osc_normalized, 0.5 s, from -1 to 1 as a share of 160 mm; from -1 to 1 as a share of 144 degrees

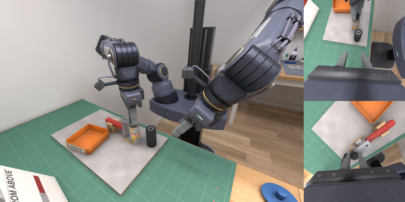R 499 -64 113, 0 0 -100, -60 -80 0, 23. L 497 114 140, -1 -57 -82, -100 0 0, 42. Base. Camera 814 218 396, -76 -47 -45, -51 86 -4

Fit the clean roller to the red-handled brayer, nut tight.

[0.000, 0.003, 0.001, 0.001, 0.001, 0.267, 0.39, 0.000, 0.000, 0.000, 0.000, 0.000, 0.000, 0.23, 0.000, 0.000, 0.000]
